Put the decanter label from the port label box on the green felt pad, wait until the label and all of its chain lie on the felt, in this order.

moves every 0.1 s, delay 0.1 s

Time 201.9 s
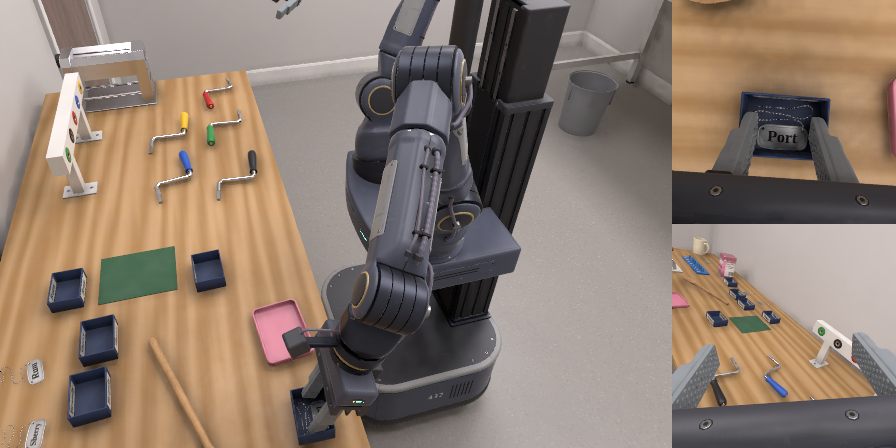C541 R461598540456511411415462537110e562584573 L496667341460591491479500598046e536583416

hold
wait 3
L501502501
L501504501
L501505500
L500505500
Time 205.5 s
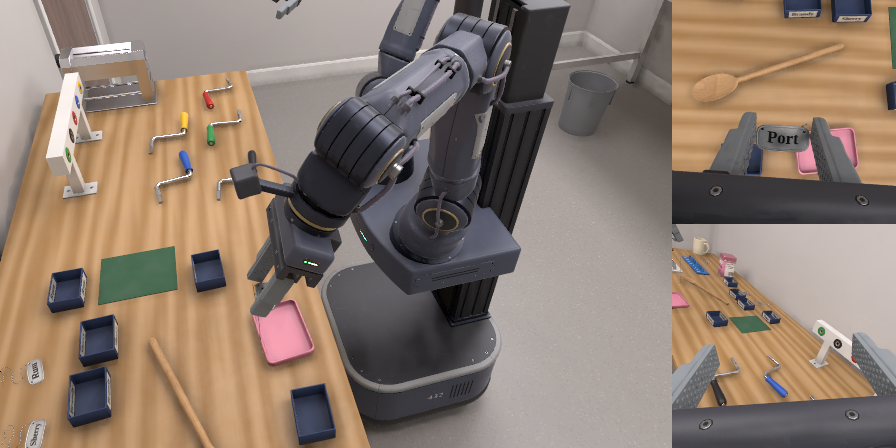C541 R461598540456511411415462537110e562584573 L477620355449586491482500598044e551577426

L457500534500501500500
L457499535
L458499535500502501500
L458499534
L458500534500501500500
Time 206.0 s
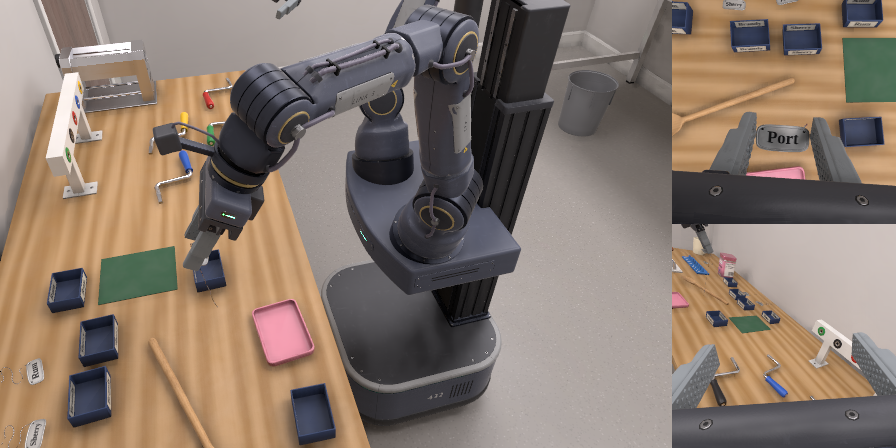C541 R461598540456511411415462537110e562584573 L454620374449586492484500599044e540577433

L458499534500501500500
L458499534
L459499533500501501500
L458501534500502501500e468513516
L459506533e468515515
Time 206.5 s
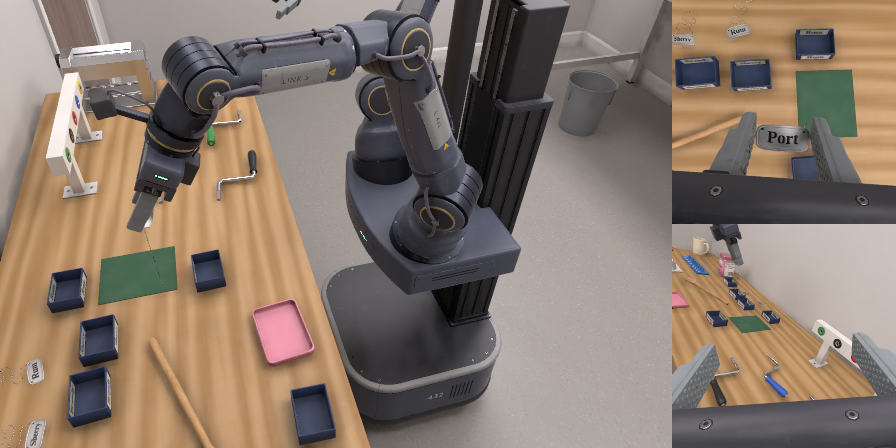C541 R461598540456511411415462537110e562584573 L432620392449586492486500599044e525581441

L463512530500501500500e471516512
L472524524500501499500e478513509
L481535517501501498500e484510509
L492541508501500498500
L498543503500500498500
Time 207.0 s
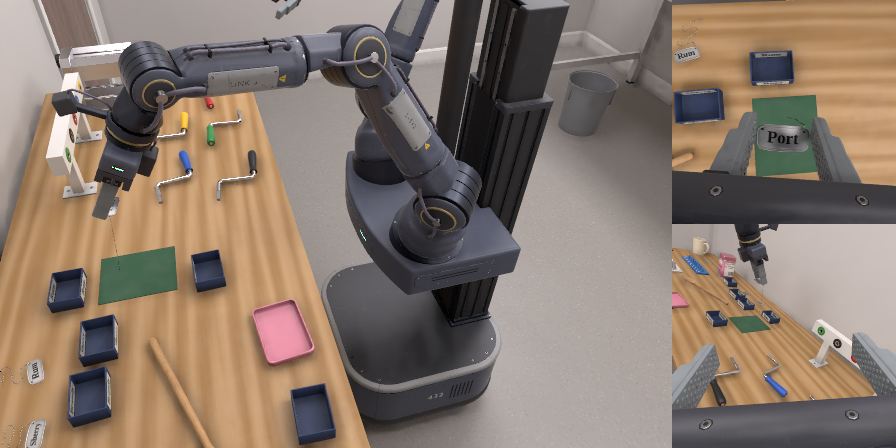C541 R461598540456511411415462537110e562584573 L414630406451587494488500599044e511588448

L501544501500500498500
L502544500500500497500
L504541499500500497500
L506538500500500497500
L510532501501500497500
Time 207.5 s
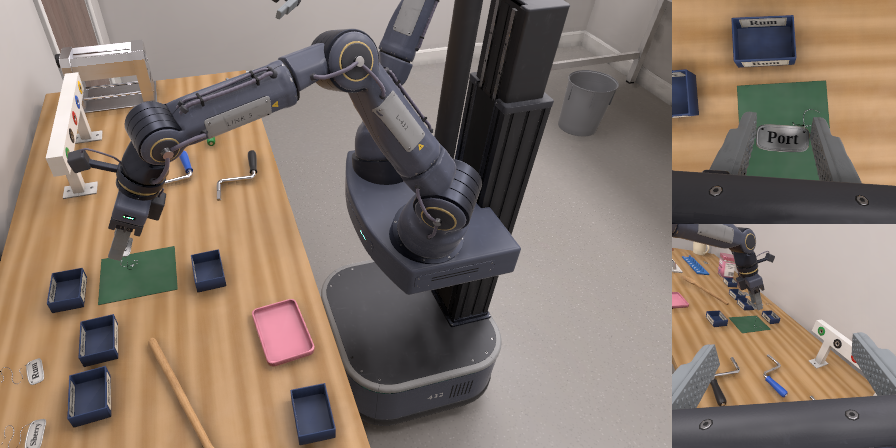C541 R461598540456511411415462537110e562584573 L414654407455589494488500599044e507591450

L513528501501500497500
L514521501500500498500
L513517502500500498500
L509510501
L505507500
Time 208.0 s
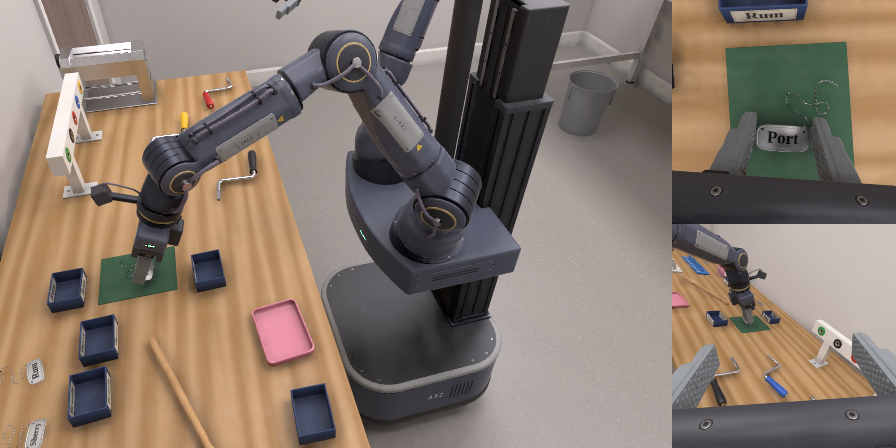C541 R461598540456511411415462537110e562584573 L420668408459591495488500599044e507591451

hold
hold
L502500500500500500514
L501500500500500500511
L501500499
hold
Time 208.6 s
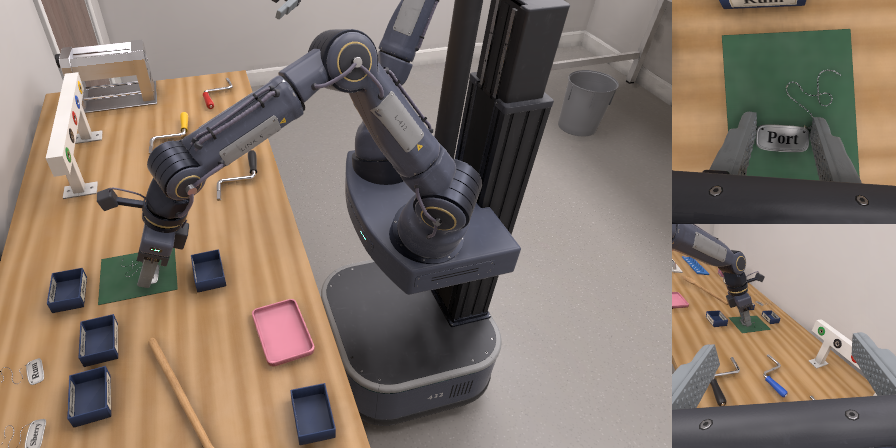C541 R461598540456511411415462537110e562584573 L421669408460591495488500599050e507591450

L501499501
L501495500
L503489500
L506479500500500502500
L509471501499500503500
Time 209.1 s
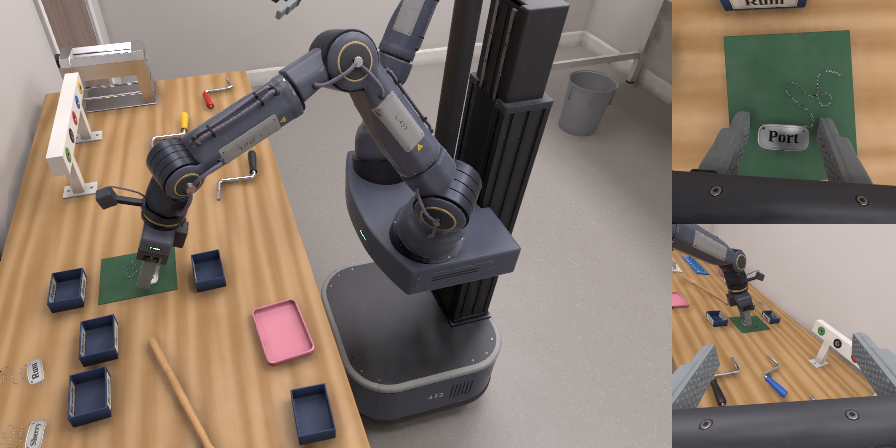C541 R461598540456511411415462537110e562584573 L421668408460591495488500599055e508590451

L514466502499500504500
L518464502499500506500
L519464502500500507500
L518467502500500506500
L514475501499500505500
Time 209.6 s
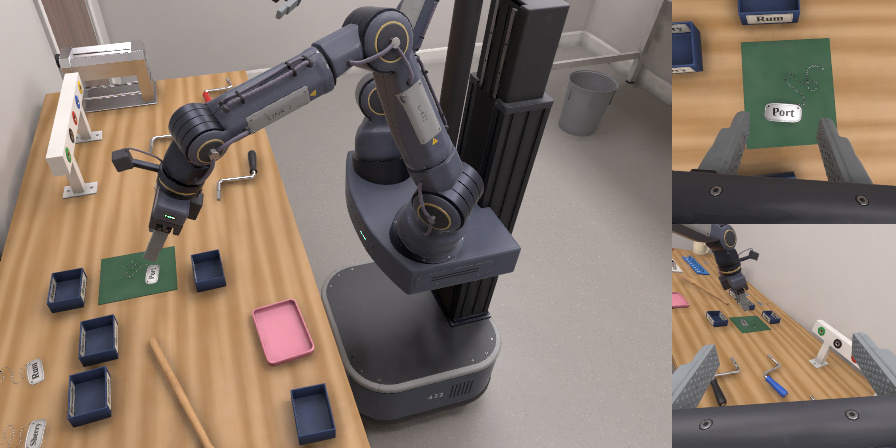C541 R461598540457511411415462536110e562584573 L428650409452587494488500599055e522582451

L510483501
L505493500500500501500
L501497500
hold
hold
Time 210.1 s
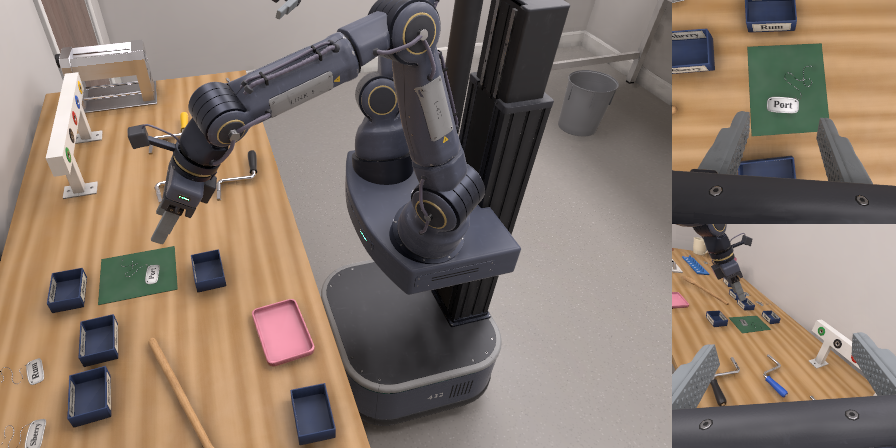C541 R461598540456511411415462537110e562584573 L432643409447585494488500599055e530578451

hold
hold
L502499500
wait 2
L501499499
hold
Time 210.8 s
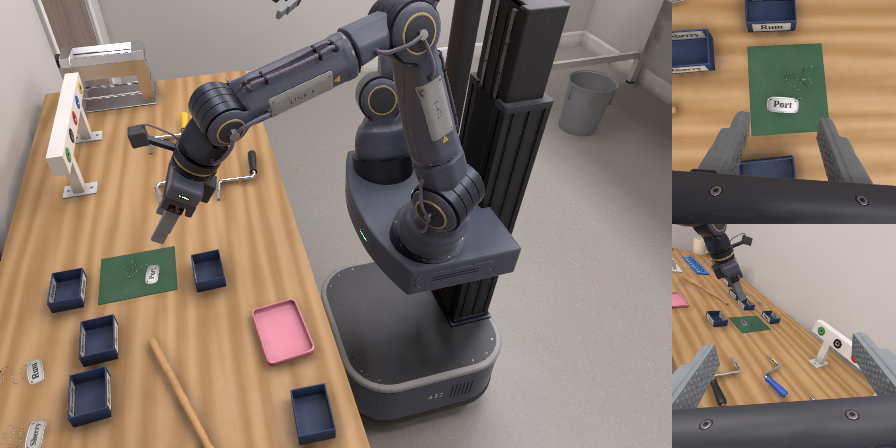C541 R461598540456511411415462537110e562584573 L433643409447585494488500599055e530578451

hold
hold
hold
hold
hold
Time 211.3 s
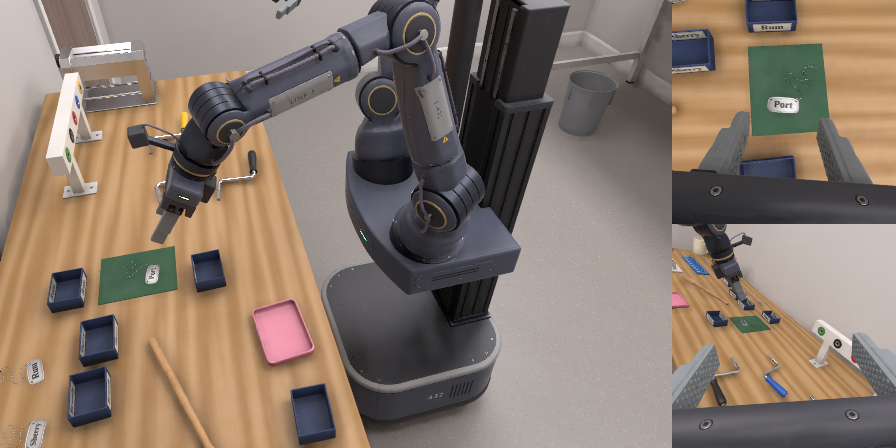C541 R461598540456511411415462537110e562584573 L433643409447585494488500599055e530578451

hold
hold
hold
hold
hold
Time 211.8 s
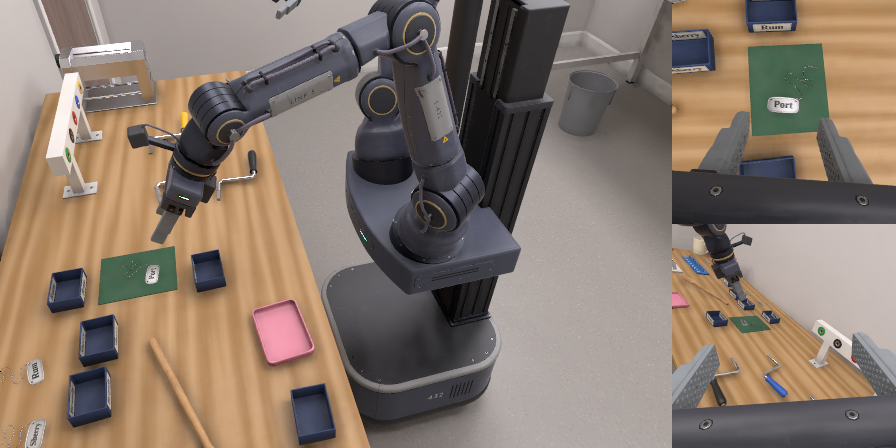C541 R461598540456511411415462537110e562584573 L433643409447585494488500599055e530578451

hold
hold
hold
hold
hold
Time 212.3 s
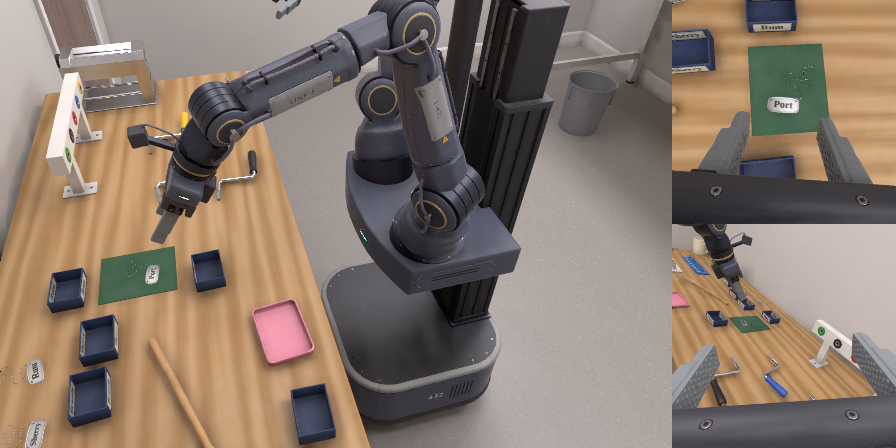C541 R461598540456511411415462537110e562584573 L433643409447585494488500599055e530578451

hold
hold
hold
hold
hold
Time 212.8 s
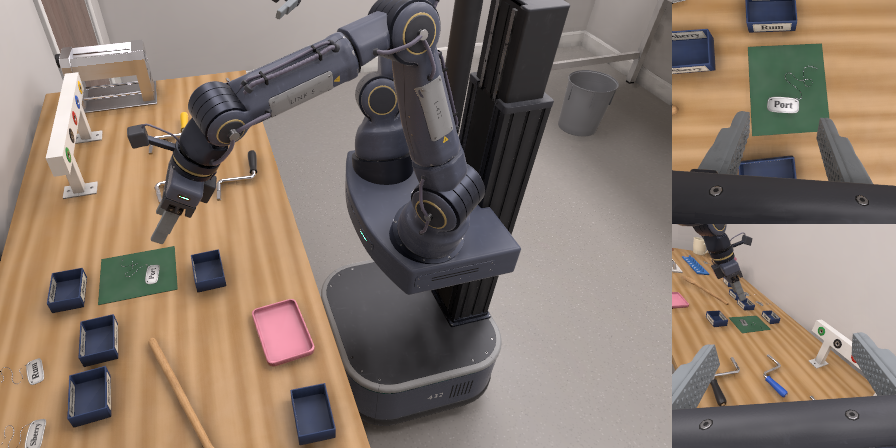C541 R461598540456511411415462537110e562584573 L433643409447585494488500599055e530578451

hold
hold
hold
hold
hold
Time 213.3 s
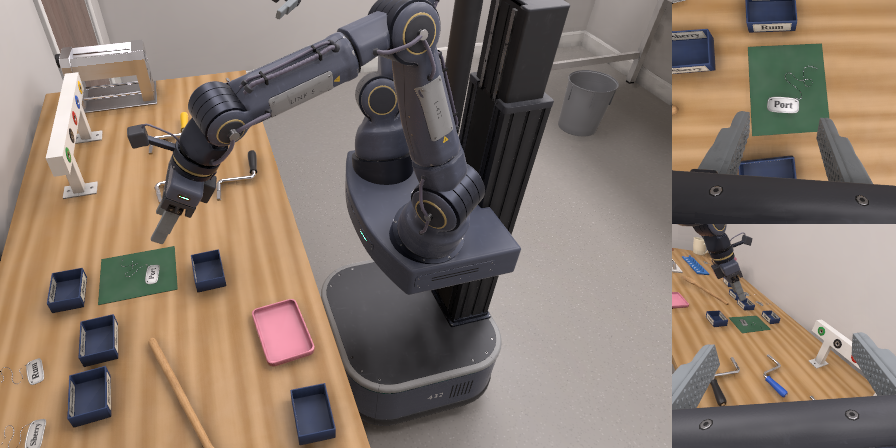C541 R461598540456511411415462537110e562584573 L433643409447585494488500599055e530578451

done
